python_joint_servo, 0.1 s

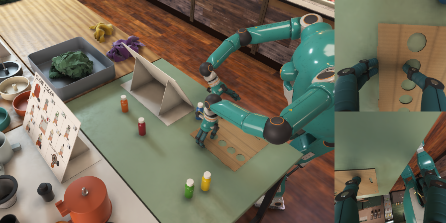R joints 92 22 -76 64 -63 88 -2, 399 63 27, -61 22 -76, -46 -88 12, 126, tips 0 -75 146, 12 74 147, -12 74 147. L joints 80 74 -71 101 -97 75 -82, 491 304 17, 1 2 -100, -62 -78 -2, 54, tips 0 36 145, 12 -35 146, -12 -35 146. Torso joints 431. Base. Camera 509 1200 1052, 13 -70 -70, -98 -19 1
right.servo_j([1.614, 0.386, -1.318, 1.117, -1.100, 1.535, -0.042])
right.gripper.move(0.126)
right.move_thumb(0.000, -0.075, 0.146)
right.move_index(0.012, 0.074, 0.147)
right.move_middle(-0.012, 0.074, 0.147)
left.servo_j([1.394, 1.285, -1.246, 1.765, -1.688, 1.317, -1.426])
left.gripper.move(0.054)
left.move_thumb(0.000, 0.036, 0.145)
left.move_index(0.012, -0.035, 0.146)
left.move_middle(-0.012, -0.035, 0.146)
torso.move(0.431)
base.move(0.000, 0.000, 0.000)

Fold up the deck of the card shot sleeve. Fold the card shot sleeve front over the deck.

right.servo_j([1.610, 0.374, -1.326, 1.095, -1.106, 1.537, -0.047])
left.servo_j([1.387, 1.279, -1.249, 1.755, -1.693, 1.309, -1.431])
left.move_index(0.012, -0.035, 0.147)
left.move_middle(-0.012, -0.035, 0.147)
